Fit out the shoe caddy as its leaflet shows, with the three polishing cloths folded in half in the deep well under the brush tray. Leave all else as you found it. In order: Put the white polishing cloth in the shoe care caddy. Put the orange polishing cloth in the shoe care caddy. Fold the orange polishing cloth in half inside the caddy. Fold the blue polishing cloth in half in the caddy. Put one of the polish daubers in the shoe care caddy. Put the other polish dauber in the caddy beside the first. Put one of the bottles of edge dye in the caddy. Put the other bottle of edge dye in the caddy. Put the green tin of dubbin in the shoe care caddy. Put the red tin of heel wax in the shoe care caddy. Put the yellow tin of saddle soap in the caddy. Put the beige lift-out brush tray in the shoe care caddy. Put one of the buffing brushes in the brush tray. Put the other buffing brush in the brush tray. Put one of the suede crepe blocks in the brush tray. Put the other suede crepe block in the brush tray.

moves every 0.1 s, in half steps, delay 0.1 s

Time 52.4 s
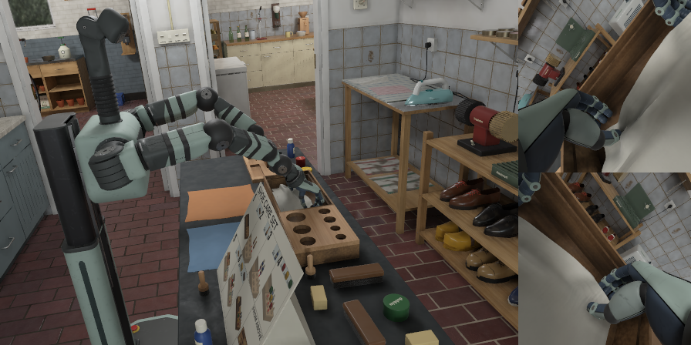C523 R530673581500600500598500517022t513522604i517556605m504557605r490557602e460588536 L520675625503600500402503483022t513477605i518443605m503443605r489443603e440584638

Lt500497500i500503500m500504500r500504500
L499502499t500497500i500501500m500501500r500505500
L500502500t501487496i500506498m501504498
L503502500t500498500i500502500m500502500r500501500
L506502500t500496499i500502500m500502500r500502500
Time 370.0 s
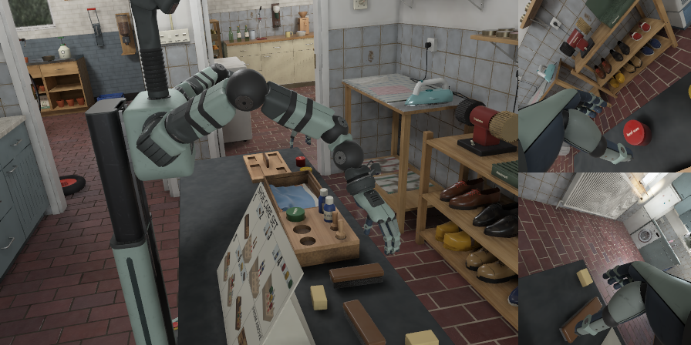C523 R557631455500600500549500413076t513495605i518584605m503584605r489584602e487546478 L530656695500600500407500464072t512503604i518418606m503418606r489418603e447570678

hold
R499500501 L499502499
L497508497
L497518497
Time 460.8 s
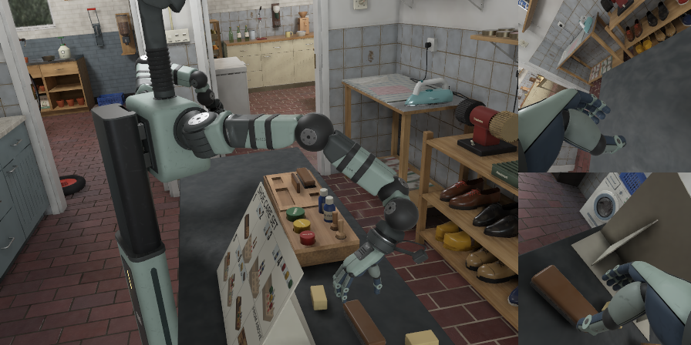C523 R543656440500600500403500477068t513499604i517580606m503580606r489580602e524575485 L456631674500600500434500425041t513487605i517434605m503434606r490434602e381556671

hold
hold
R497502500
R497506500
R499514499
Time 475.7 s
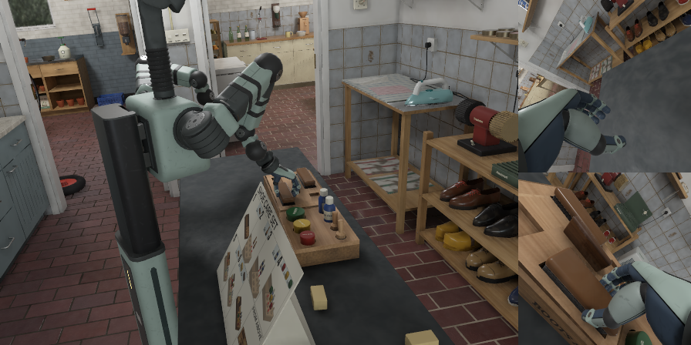C523 R509659580500600501598500520039t513510605i518562605m504562605r490561603e500549566 L456631675500600500434500425041t513487605i517434605m503434606r490434602e381556671

Rt500498500i500503500m500503500r500503500
Rt500494500i500507500m500508500r500508500
Rt500493500i500510500m500511500r500512500
Rt499494500i500510500m499510500r500512500
Rt499498500
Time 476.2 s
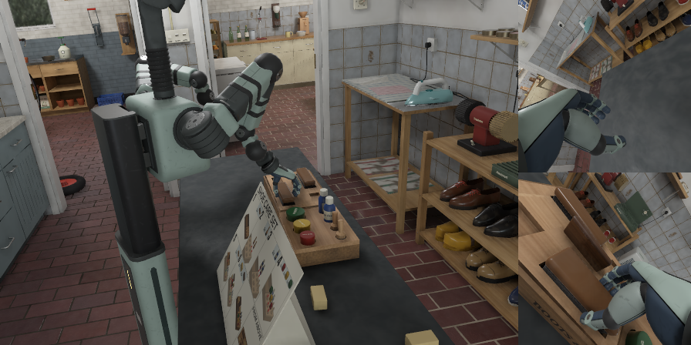C523 R509659580500600501598500520051t513505605i518569606m504569605r490569603e500549566 L456631675500600500434500425041t513487605i517434605m503434606r490434602e381556671

hold
hold
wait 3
R499494496
R499488496
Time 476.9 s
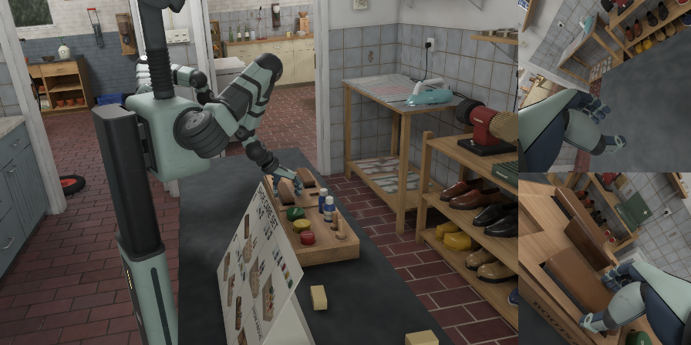C523 R509659580500600501598500520060t513503605i518575605m503575605r489576603e500549566 L456631675500600500434500425041t513487605i517434605m503434606r490434602e381556671

R499480499
R499470499
R497462497
R499458496
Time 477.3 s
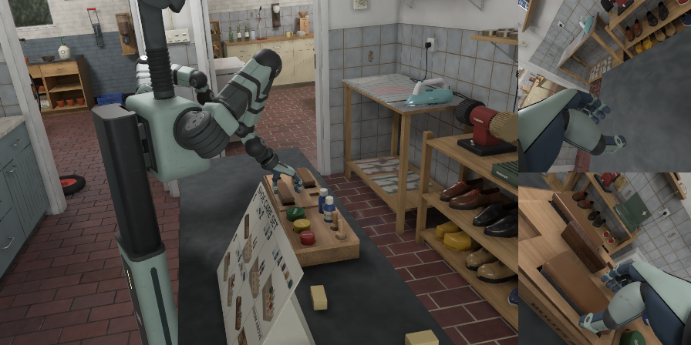C523 R509655580500600501598500520060t513503605i518575605m503575605r490576603e499545564 L456631675500600500434500425041t513487605i517434605m503434606r490434602e381556671

R500462497
R500468497
R499476499e500484483
R499484499e502492490
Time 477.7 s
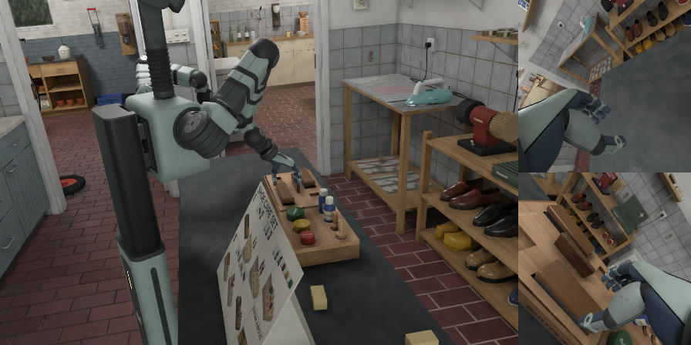C523 R509647580500600501598500520060t513503605i518575605m503575605r490576603e498538558 L456631675500600500434500425041t513487605i517434605m503434606r490434602e381556671

Re502498496
hold
hold
hold
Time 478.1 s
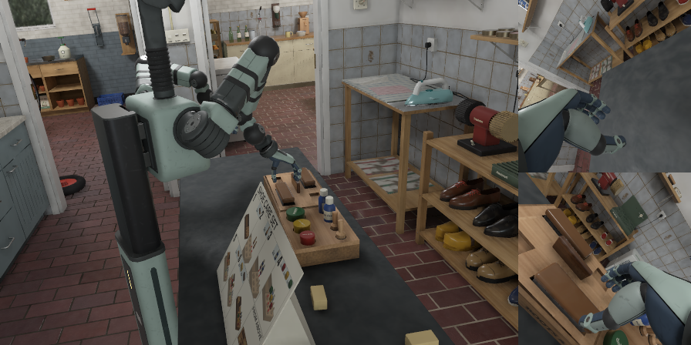C523 R509645580500600501598500520060t513503605i518575605m503575605r490576603e498536557 L456631675500600500434500425041t513487605i517434605m503434606r490434602e381556671

R503494494500502500500
R507486490500506500500
R515478483500514500500
R523470478500520500500
R532462473499524499500
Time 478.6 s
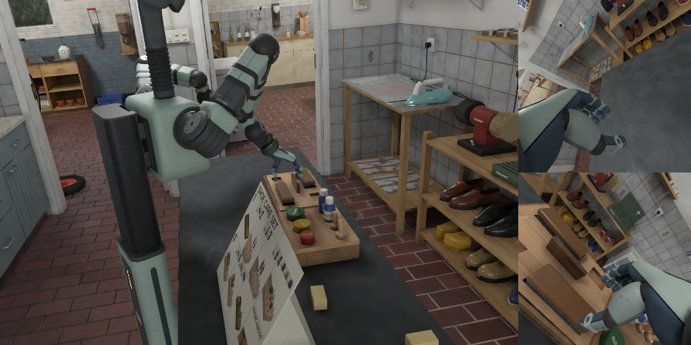C523 R511642578499600500599500514060t513503605i518575605m503575605r490576603e498534554 L456631675500600500434500425041t513487605i517434605m503434606r490434602e381556671

R536458466499528499500
R537464454500530500500
R540472443500530500500
R541480433500530500500
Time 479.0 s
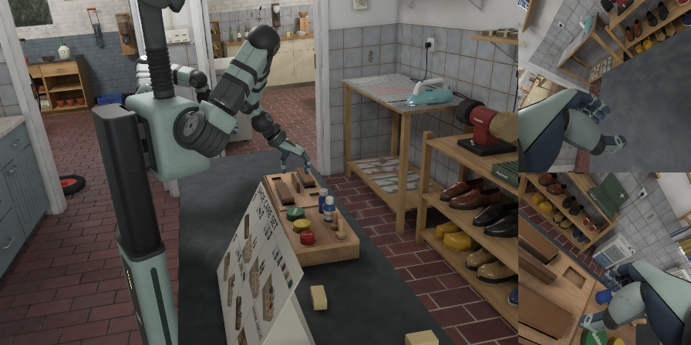C523 R519634571500600500600500494060t512503605i518575605m503575605r490576603e499528545 L456631675500600500434500425041t513487605i517434605m503434606r490434602e381556671

R542488425500532500500e524498444
R542492419500532500500
R543494418499532499500
R543494415499532499500
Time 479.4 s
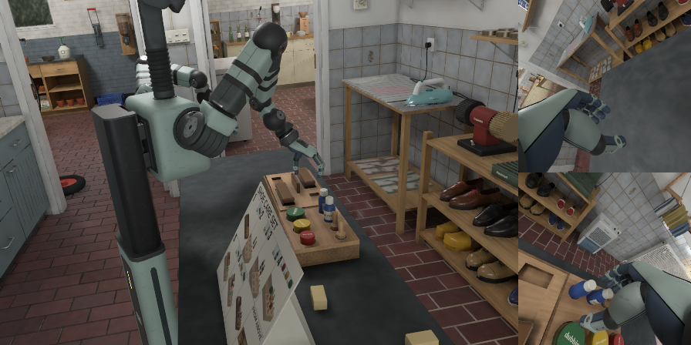C523 R527631558500600500596501473060t512503605i518575605m503575605r490576603e503527532 L456631675500600500434500425041t513487605i517434605m503434606r490434602e381556671

R542492416500532500500
R542492416500532500500
R543494418499532499500e516510441
R542496416499530499500
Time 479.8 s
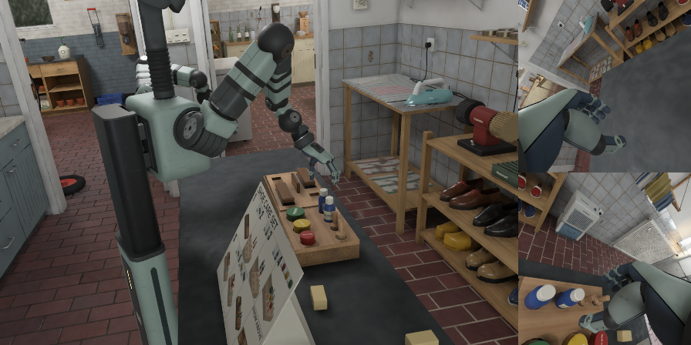C523 R538629538500600500585501448060t512503605i518575605m503575605r490576603e506527519 L456631675500600500434500425041t513487605i517434605m503434606r490434602e381556671

R539498416500528500500
R533500416500528500500
R531502413499526499500
R526506412499522499500
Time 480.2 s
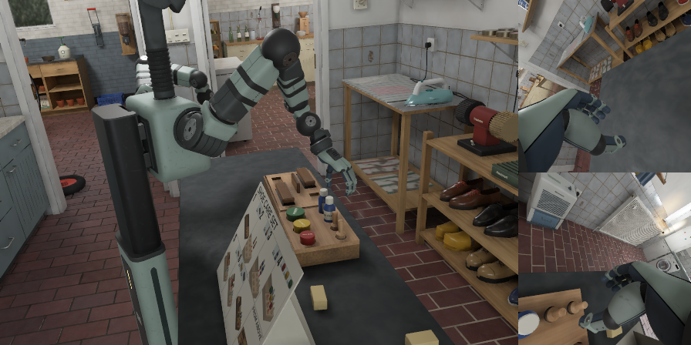C523 R546629522499600500574501432060t513503605i518575605m503575605r490576603e508529505 L456631675500600500434500425041t513487605i517434605m503434606r490434602e381556671

R523508411501520499500
R522510410500520500500
R522510410499520499500e500524450
R522510413499520499500e498524452
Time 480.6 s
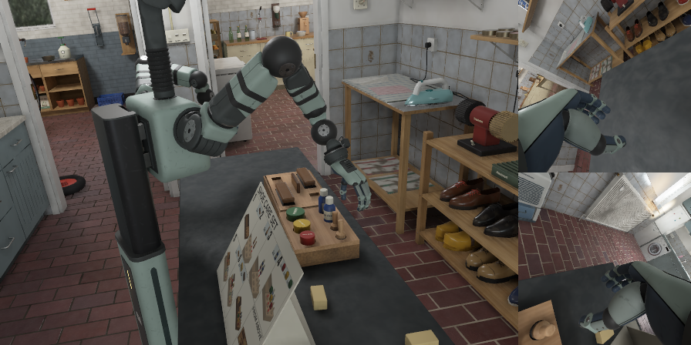C523 R553631500500600500559501419060t513503605i518575605m503575605r490576603e508533493 L456631675500600500434500425041t513487605i517434605m503434606r490434602e381556671

R523510411500520500500
R523508411500520500500
R521508411499520499500
R521510411499520499500
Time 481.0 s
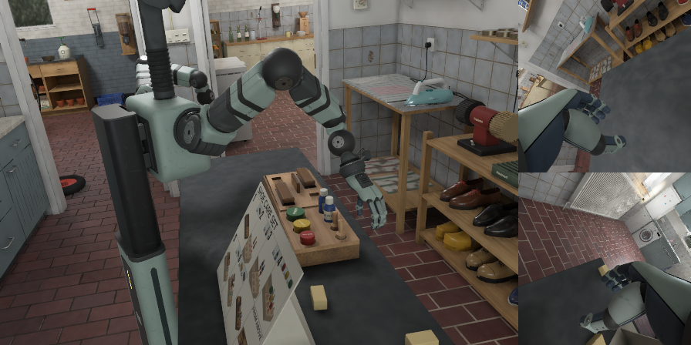C523 R559633481500600501546501411060t513503605i518575605m503575605r490576603e507538483 L456631675500600500434500425041t513487605i517434605m503434606r490434602e381556671

R522510413500520500500
R522510413500520500500
R521512414499520499500
R518514417499516499500
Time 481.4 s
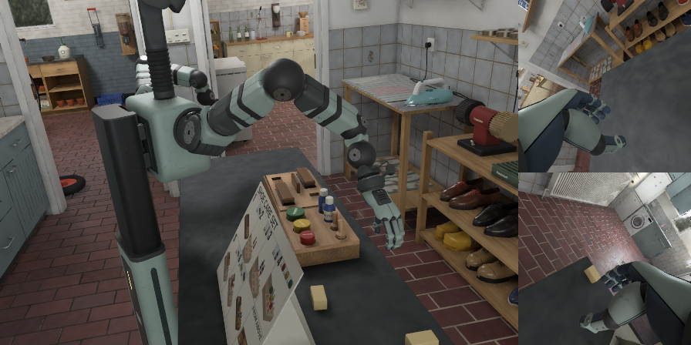C523 R564636461500600501532501405060t513503605i518575605m503575605r490576603e508543478 L456631675500600500434500425041t513487605i517434605m503434606r490434602e381556671

R516518421500514500500
R516524424500512500500
R516528430499510499500
R514530434499508499500
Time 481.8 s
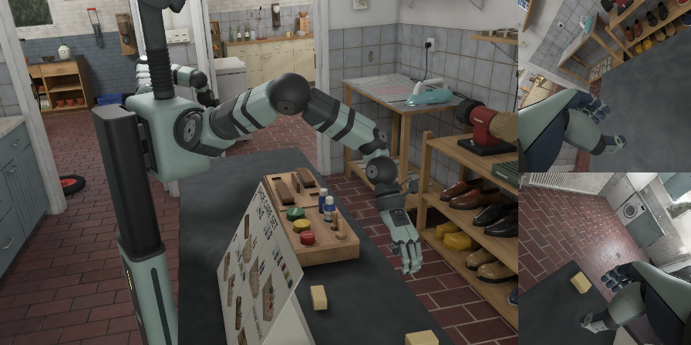C523 R569640444499600501521501402060t513503605i518575605m503575605r490576603e511551476 L456631674500600500434500425041t513487605i517434605m503434606r490434602e381556671

R512532434499506499500
R510532441499504499500
R508532451500504500500
R505534465500504500500
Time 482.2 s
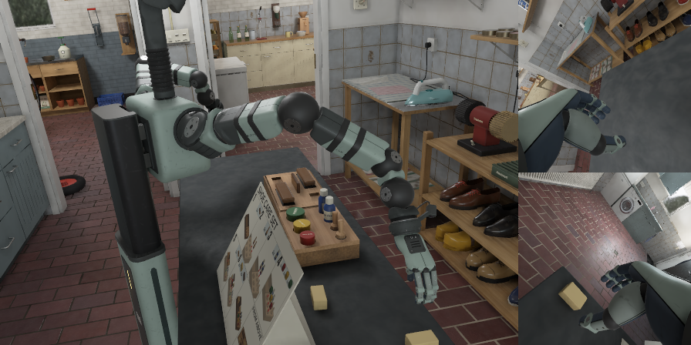C523 R572648429500600500516500401060t513503605i518575605m503575605r490576603e515561474 L456631674500600500434500425041t513487605i517434605m503434606r490434602e381556671

R502534476
R500530489
R499526496
R497518497
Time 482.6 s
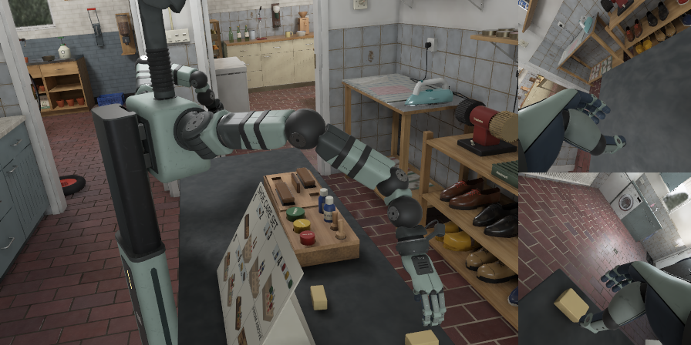C523 R574655424499600500515500401060t513503605i518575605m503575605r490576603e518570475 L456631674500600500434500425041t513487605i517434605m503434606r490434602e381556671

R496510498
R497504500
hold
hold
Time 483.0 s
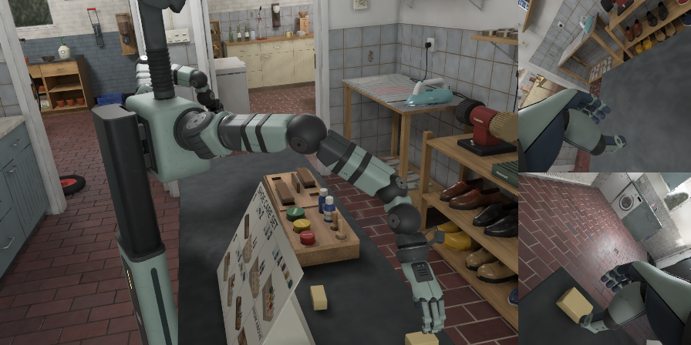C523 R574659423500600500515500401060t513503605i518575605m503575605r490576603e519573476 L456631674500600500434500425041t513487605i517434605m503434606r490434602e381556671

hold
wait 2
R496496504
hold
hold
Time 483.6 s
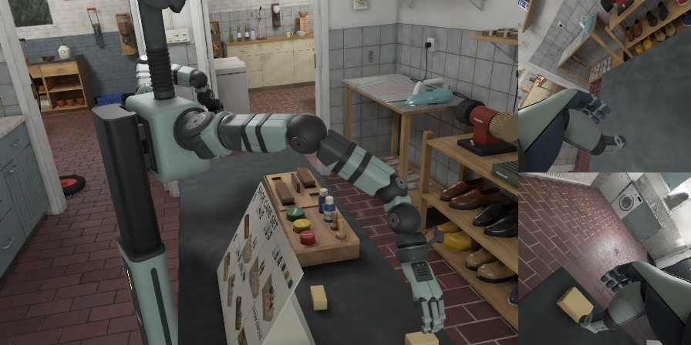C523 R574659424500600500515500401060t513503605i518575605m503575605r490576603e519573476 L456631674500600500434500425041t513487605i517434605m503434606r490434602e381556671

hold
R497500500
R497506500
R499514501
R497520500
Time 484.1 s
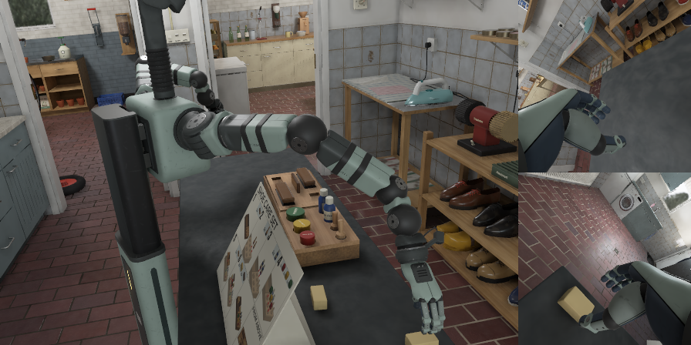C523 R574660424500600500515500401060t513503605i518575605m503575605r490576603e519573476 L456631674500600500434500425041t513487605i517434605m503434606r490434602e381556671

R499526499
R499530499
R497528500
R499526499
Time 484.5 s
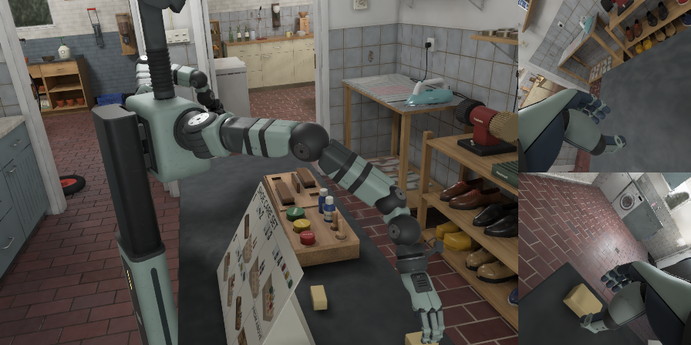C523 R574665424499600500515500401060t513503605i518575605m503575605r490576603e520578477 L456631674500600500434500425041t513487605i517434605m503434606r490434602e381556671

R497524500
R499522501
R499518501
R497514500
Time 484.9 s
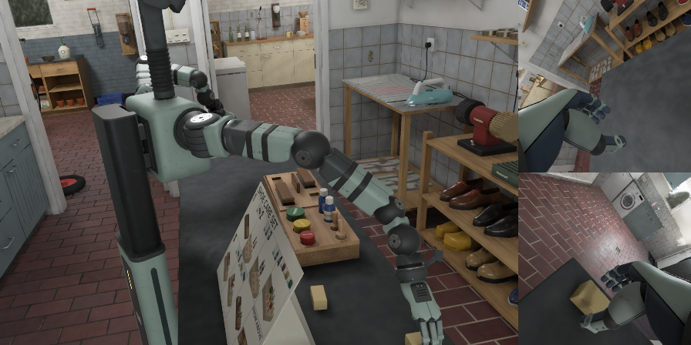C523 R574672423499600500515500401060t513503605i518575605m503575605r490576603e521583479 L456631674500600500434500425041t513487605i517434605m503434606r490434602e381556671

R496510501
R497506500
hold
hold
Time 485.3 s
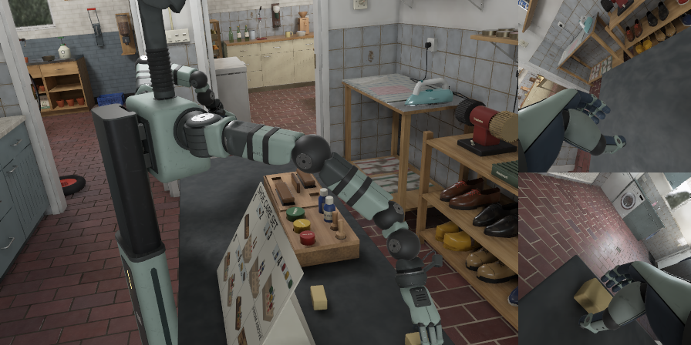C523 R574674423500600500515500401060t513503605i518575605m503575605r490576603e521586479 L456631674500600500434500425041t513487605i517434605m503434606r490434602e381556671

hold
Rt500503500i500497500m500496500r500497500
Rt500504500i500495500m500495500r500496500
Rm500495500
Rt500504500i500495500m500495500r500496500
Rt500504500i500495500m500495500r500496500
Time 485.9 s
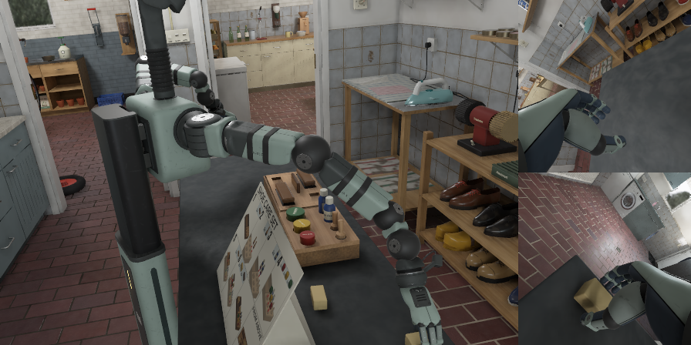C523 R574674423500600500515500401052t513506605i518571605m503570605r490573603e521586479 L456631674500600500434500425041t513487605i517434605m503434606r490434602e381556671

Rt500504500i500495500m500495500r500496500
Rt500504500i500495500m500495500r500495500
Rt500504500i500495500m500495500r500495500
Rt500504500i500495500m500495500r500495500
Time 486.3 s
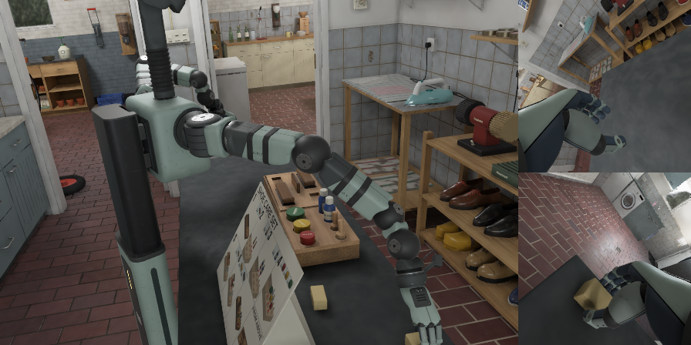C523 R574674423500600500515500401041t513511605i518565605m503564605r490568603e521586479 L456631674500600500434500425041t513487605i517434605m503434606r490434602e381556671

Rt500504500i500495500m500495500r500495500
Rt500504500i500495500m500495500r500494500
Rt500505500i500495500m500495500r500494500
Rt500502500i500494500m500497500r500494500
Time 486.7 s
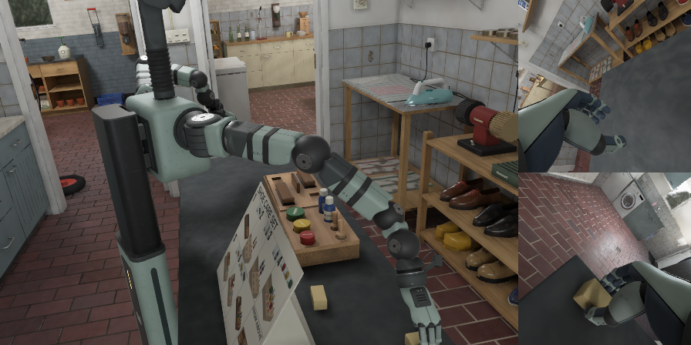C523 R574674423500600500515500401033t513514605i518560605m503560605r490562603e521586479 L456631674500600500434500425041t513487605i517434605m503434606r490434602e381556671

Rt500503499i500498499m500499499r500493500
Rt500507499i500497499m500499499
Rt501513498i500496499m500498499r500498499
Rt500514498i500495499m500497499r500497499
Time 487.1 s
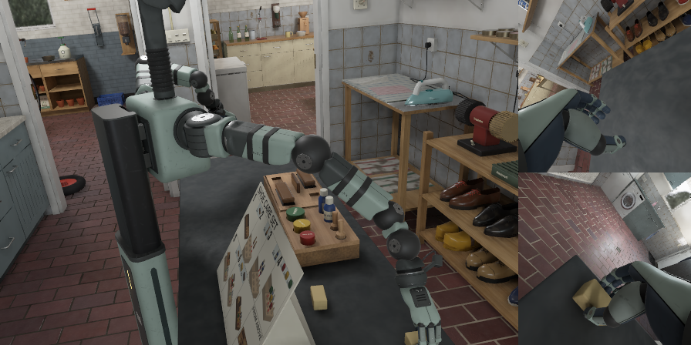C523 R574674423500600500515500401031t513514605i518558605m503558605r489556603e521586479 L456631674500600500434500425041t513487605i517434605m503434606r490434602e381556671

Ri500493498m500496499
Rr500497499
hold
hold
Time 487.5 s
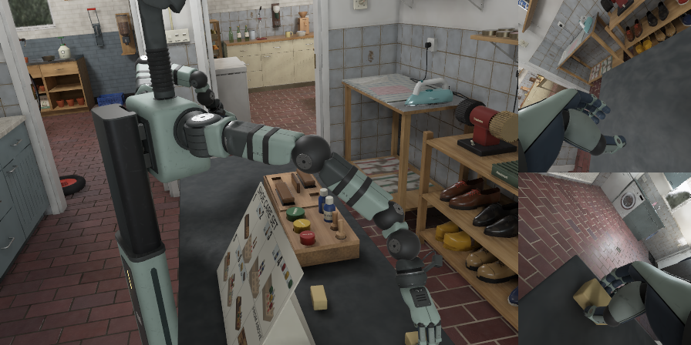C523 R574674423500600500515500401029t514516605i518557605m503557605r489556603e521586479 L456631674500600500434500425041t513487605i517434605m503434606r490434602e381556671

R497492503i499494499
R497486503
R499476501
R497468503
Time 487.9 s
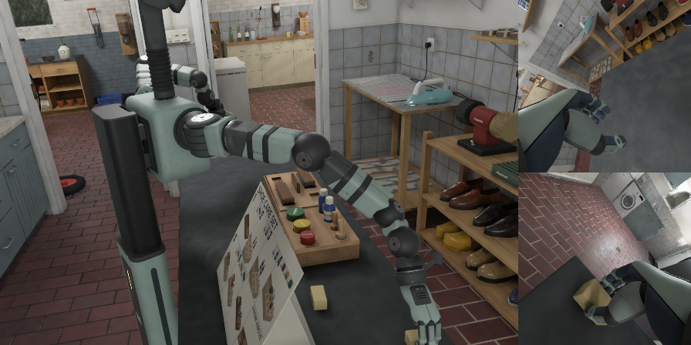C523 R574673424500600500515500401029t513516605i517557605m503557605r489556602e521585479 L456631674500600500434500425041t513487605i517434605m503434606r490434602e381556671

R497460503
R496456504
R496452510t498513497r501498500
R495450515
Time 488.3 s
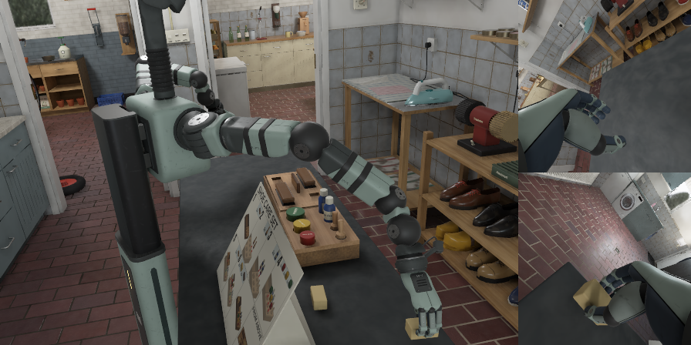C523 R574666424500600500515500401029t513516605i517557605m503557605r489556602e520578477 L456631674500600500434500425041t513487605i517434605m503434606r490434602e381556671

R492448527500496500500
R489446538500494500500
R489444546500492500500e476444487
R489442552500490500500e475446488
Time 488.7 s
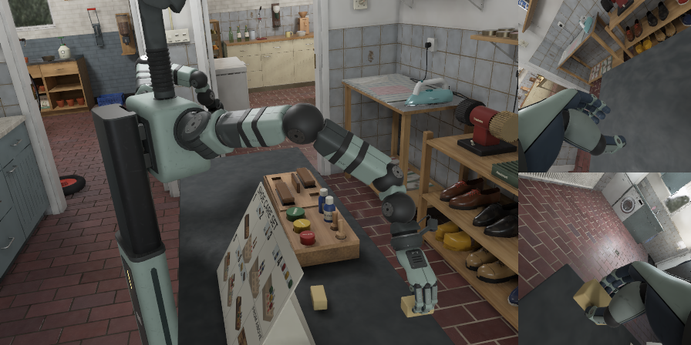C523 R573653431500600500518500402029t512516604i517558605m503557605r490557603e517566475 L456631674500600500434500425041t513487605i517434605m503434606r490434602e381556671

R489442555500490500500e477444499
R487442556501490499500e480440508
R484448559500490500500e480448508
R484454565500488500500
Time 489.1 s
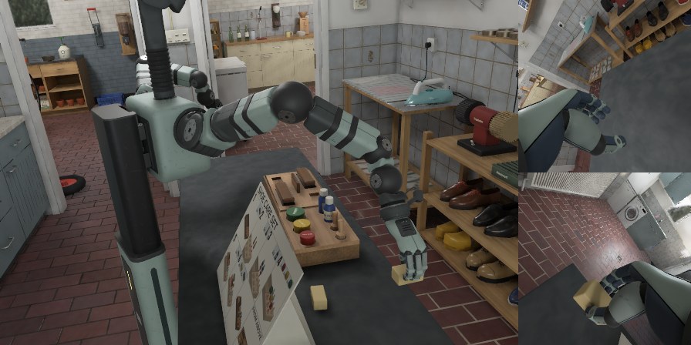C523 R570641442500600500525500403029t512516604i517557605m503557605r490557603e511554474 L456631674500600500434500425041t513487605i517434605m503434606r490434602e381556671

R484464573500484500500
R481474579501480501500
R479482586501478501500
R478486590500478500500
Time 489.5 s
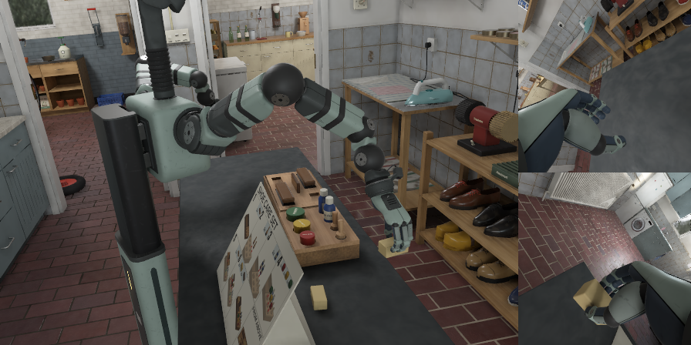C523 R566635459500600500538500407029t512516604i517557605m503557605r490557603e507544476 L456631674500600500434500425041t513487605i517434605m503434606r490434602e381556671

R478488590500476500500
R479488591501476499500
R479486591501476499500
R478488590501476501500e504484527
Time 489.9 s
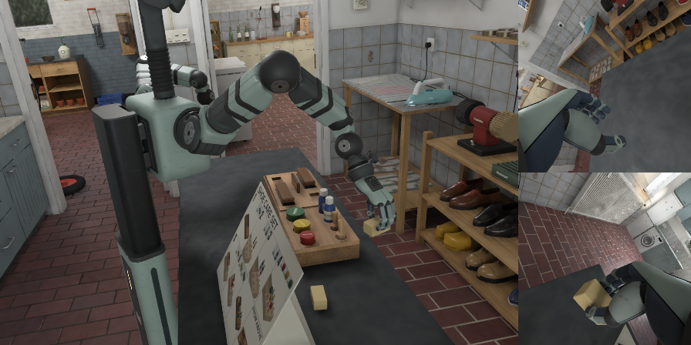C523 R562632479501600500554500416029t512516604i517557605m503557605r490557603e506538480 L456631675500600500434500425041t513487605i517434605m503434606r490434602e381556671

R478488590501476501500
R478488590500476500500
R479488589500476500500
R478488590501476501500
